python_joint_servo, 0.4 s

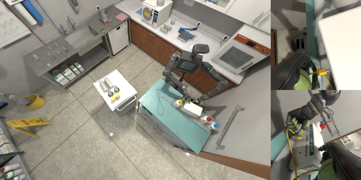R joints 93 10 -106 90 -142 34 -137, 547 135 117, 46 10 -88, 38 88 29, 73, tips 15 -12 123, 13 110 122, 7 43 74, -10 40 66, -21 39 60. L joints 88 57 -101 94 92 -68 139, 510 259 47, 21 -69 -69, 12 -68 72, 0, tips 15 -38 105, 19 -54 108, 7 -45 62, -10 -43 55, -22 -42 50. Torso joints 432. Base. Camera 1235 -370 1513, -38 -14 -91, -37 93 1
right.servo_j([1.615, 0.181, -1.842, 1.565, -2.484, 0.600, -2.393])
right.gripper.move(0.073)
right.move_thumb(0.015, -0.012, 0.123)
right.move_index(0.013, 0.110, 0.122)
right.move_middle(0.007, 0.043, 0.074)
right.move_ring(-0.010, 0.040, 0.066)
right.move_little(-0.021, 0.039, 0.060)
left.servo_j([1.540, 1.000, -1.765, 1.641, 1.599, -1.189, 2.426])
left.gripper.move(0.000)
left.move_thumb(0.015, -0.038, 0.105)
left.move_index(0.019, -0.054, 0.108)
left.move_middle(0.007, -0.045, 0.062)
left.move_ring(-0.010, -0.043, 0.055)
left.move_little(-0.022, -0.042, 0.050)
torso.move(0.432)
base.move(0.000, 0.000, 0.000)

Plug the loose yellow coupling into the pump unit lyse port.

right.servo_j([1.626, 0.158, -1.874, 1.539, -2.424, 0.595, -2.424])
right.gripper.move(0.058)
right.move_index(0.023, 0.092, 0.128)
right.move_ring(-0.010, 0.041, 0.065)
right.move_little(-0.021, 0.039, 0.059)
left.servo_j([1.538, 0.971, -1.758, 1.599, 1.609, -1.192, 2.410])
left.move_thumb(0.019, -0.050, 0.099)
left.move_index(0.022, -0.040, 0.100)
